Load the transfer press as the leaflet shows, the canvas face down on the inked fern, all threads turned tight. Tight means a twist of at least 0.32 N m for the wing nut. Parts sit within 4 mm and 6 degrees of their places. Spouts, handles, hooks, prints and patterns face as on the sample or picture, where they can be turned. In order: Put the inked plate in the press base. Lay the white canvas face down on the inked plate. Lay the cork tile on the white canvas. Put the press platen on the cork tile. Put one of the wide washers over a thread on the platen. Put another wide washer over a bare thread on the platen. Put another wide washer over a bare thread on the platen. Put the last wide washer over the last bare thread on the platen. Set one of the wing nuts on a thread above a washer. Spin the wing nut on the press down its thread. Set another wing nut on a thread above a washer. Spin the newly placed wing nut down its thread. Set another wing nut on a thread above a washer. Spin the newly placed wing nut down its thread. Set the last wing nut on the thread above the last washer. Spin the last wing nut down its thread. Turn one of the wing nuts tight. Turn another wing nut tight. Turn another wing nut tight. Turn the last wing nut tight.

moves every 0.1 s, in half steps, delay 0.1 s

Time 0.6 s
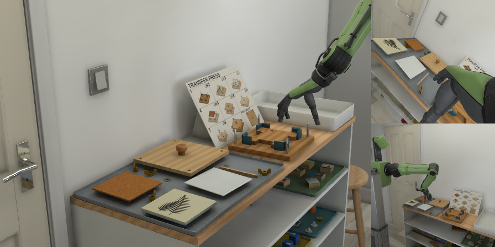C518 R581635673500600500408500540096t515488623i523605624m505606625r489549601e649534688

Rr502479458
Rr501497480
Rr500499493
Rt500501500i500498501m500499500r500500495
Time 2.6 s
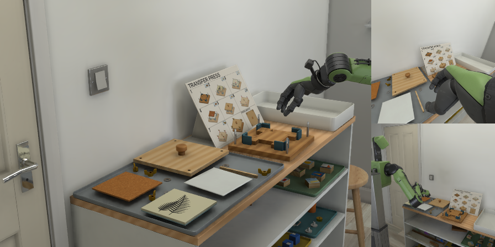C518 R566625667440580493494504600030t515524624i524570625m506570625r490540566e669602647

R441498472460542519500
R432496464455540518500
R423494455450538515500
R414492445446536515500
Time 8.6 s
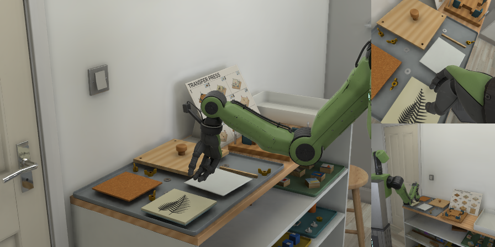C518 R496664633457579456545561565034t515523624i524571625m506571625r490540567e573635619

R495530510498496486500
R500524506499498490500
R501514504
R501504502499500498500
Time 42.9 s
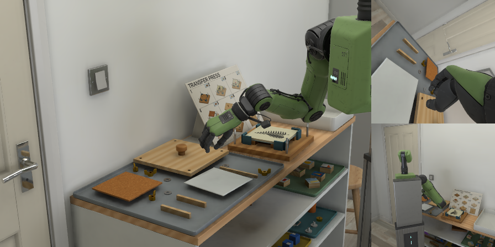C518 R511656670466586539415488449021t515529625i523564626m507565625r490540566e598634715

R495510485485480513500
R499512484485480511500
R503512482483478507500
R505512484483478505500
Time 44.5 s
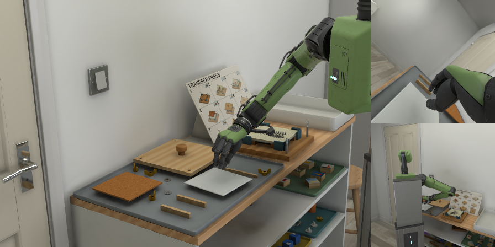C518 R521667662462586465457450425021t515529625i523564626m507565625r490540566e594600739

R524508522483482493500
R523508528483482493500
R523506533484484490500
R524504537484486490500
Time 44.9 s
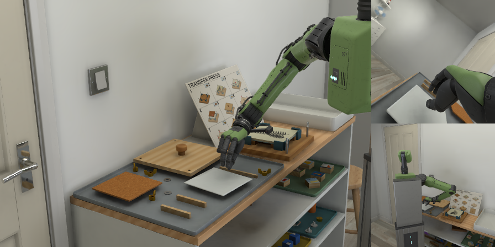C518 R525669667471583452462444426021t515529625i523564626m507565625r490540566e592596740

R523504539483488493500
R519504542484492496500
R514506540487496498500
R506508534490502501500
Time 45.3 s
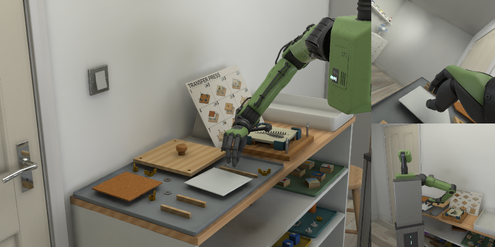C518 R530669675477578442464438430021t515529625i523564626m507565625r490540566e592596740

R500510527493506504500
R498508515
hold
hold
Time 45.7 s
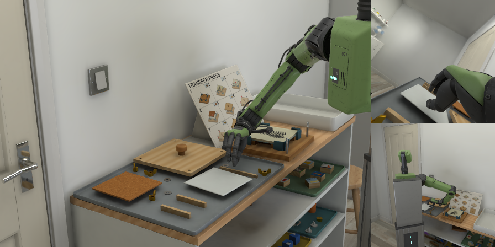C518 R529671679474576440464435433021t515529625i523564626m507565625r490540566e595599739

hold
hold
hold
R499498498
hold
hold
hold
R500500500
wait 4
R499514498503508501500
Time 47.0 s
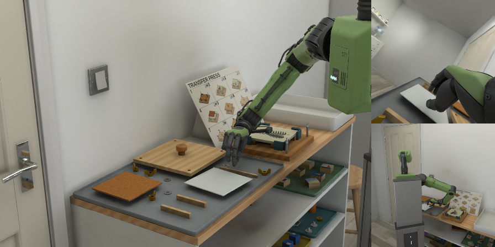C518 R529671679474576440464435433021t515529625i523564626m507565625r490540566e595599739

R499528498503518503500
R501534497503522503500
R501532497504520501500
R501526496504516501500
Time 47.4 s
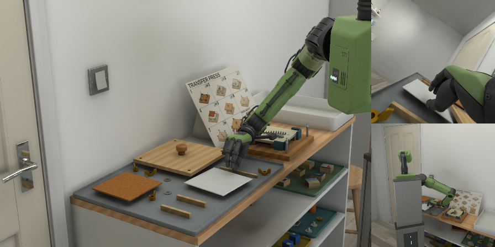C518 R529677678465577446456436437021t515529625i523564626m507565625r490540566e602605736

R498520494503512501500
R496514495503510501500
R496510495503508501500
R496506495500506500500
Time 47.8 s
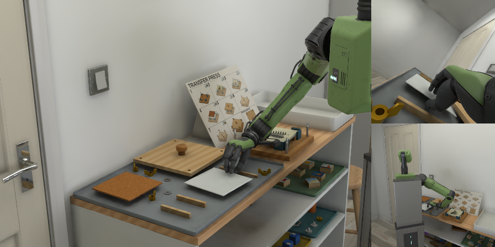C518 R528681678460577450452436440020t515529625i523564626m507565625r490540566e605609734

R496504493500506500500
R494504494t500499500
R494502494500504500500t500498500
R494502495t500497500
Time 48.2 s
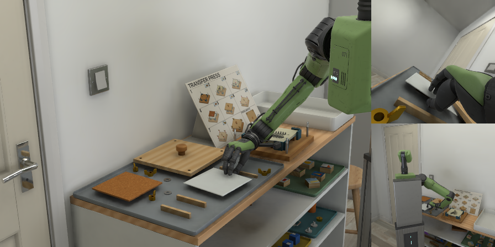C518 R527681676459577452450436442018t515531624i523564626m507565625r490540566e607611733

R497502497500502500500t500496500
hold
Rt499495501
Rt499499501i500495499m500496500
Rt500501501i500494500m500495500
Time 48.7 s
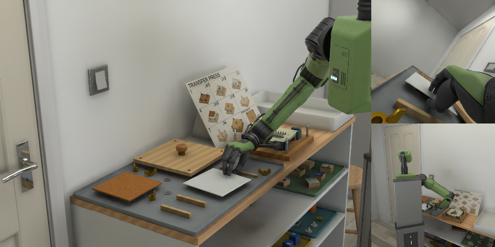C518 R527681676458577452449436442018t515531623i523564626m507564625r490540566e607611733

Rt500502501m500495500
R501502502t500498501i500499500m500499500
Rt500505498i499497498m500496498r500500499
Rr500500498
Rr500500497
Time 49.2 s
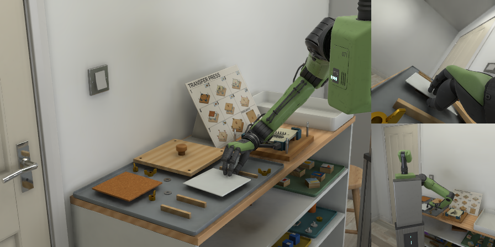C518 R527681676458577452450436442014t515533624i523560625m507563625r490540565e607611733

hold
Rr500501498
R501498502500498500500t500505499
R501494502500496500500t501506499i500497499m499496499
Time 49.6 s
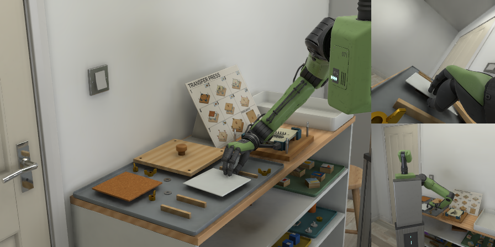C518 R527681676458577451450436442013t515533624i523560625m507562625r490541562e607611733

R500490500499494498500t501507498i500497499r500500499
R500490500499494498500t501508498i500496500m499495499r500500498
R500490500498494501500t501509497i500496499m500495498
R500490500496494501500t501510497i499495499m500494498
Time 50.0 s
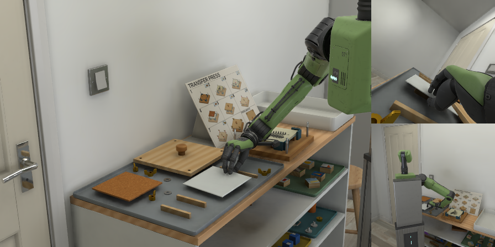C518 R527679676460576449452435441010t516534623i524558625m506560625r490541560e605609734

R498488501496494501500t501511497i499495498m500494498r500501499
R498486501496492499500t500512497i499494498m500493498r500501498
R498484501496492499500t500512496i499493498
R500482500494490502500t500513496i499493498m499492497
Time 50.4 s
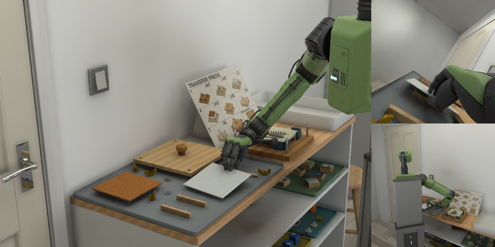C518 R527676676463574445455433441006t516537623i523557625m507559625r490542558e603608735

R501480502494490502500t500514495i499492497m499491496r500500499
R501480502494490502500
R498476501492490502500t501515494i498490496m500491496r500501498
R498472501489488504500
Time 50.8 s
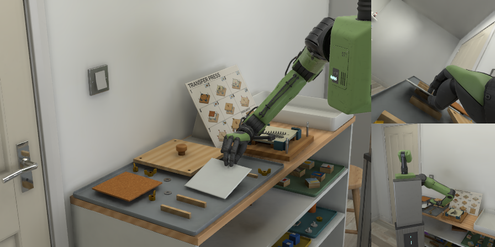C518 R527672676466571438461429441002t516540622i523556624m506557624r490542557e600606736

R501468502487486506500
R501464502485486507500
R501464502484486509500
R500464500483488512500t500511496i498489496
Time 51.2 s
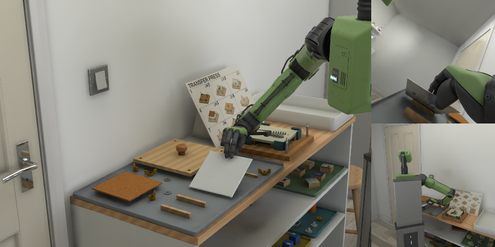C518 R527664676469562428471422445000t516542621i523556625m507555624r490543556e597605737

R501466502482490516500
R501466502482490516500
R501468502481492519500
R499470503479494521500m499492496
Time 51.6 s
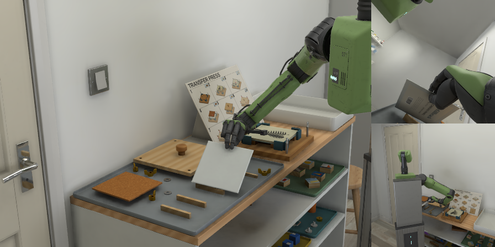C518 R527656676468548418484412455000t515542621i523555625m507556624r490543556e596609735

R499476503480498523500
R499480503479500525500
R500482500477502526500
R502482499477502528500
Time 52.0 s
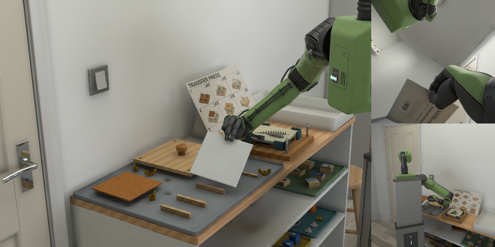C518 R526651677461528412501405469000t515543621i523555625m506556624r490543556e597617730

R502486499480502525500
R502488499482502522500
R504490499483502520500t500509497i498489495m499491495
R505492496484502517500
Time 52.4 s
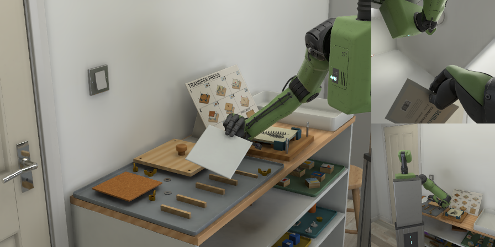C518 R527648677457509410517403483000t515543621i523555625m506556624r490543556e596624724

R503496497491502511500
hold
R500498500
hold
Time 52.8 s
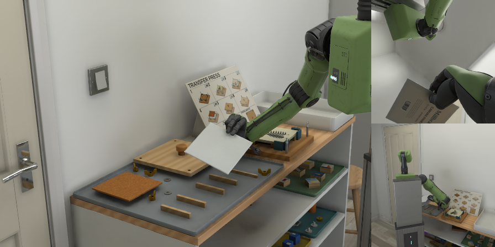C518 R527647676456503410522403486000t515542621i522555625m505556624r490543556e596626722

R502498499500498500500
R508492493502496499500
R515486487504492499500
R509482476506496500500
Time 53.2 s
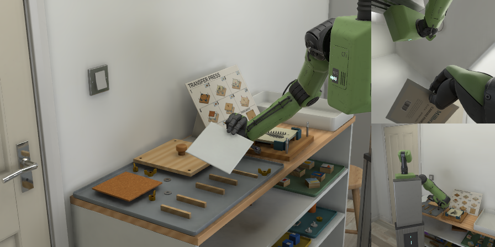C518 R529645675458504409522404485000t515542621i522555625m505556624r490543556e597624724

R498484465509502501500t500508498m500490495
R484486457512510505500
R476490451514514504500
R469492449516518505500
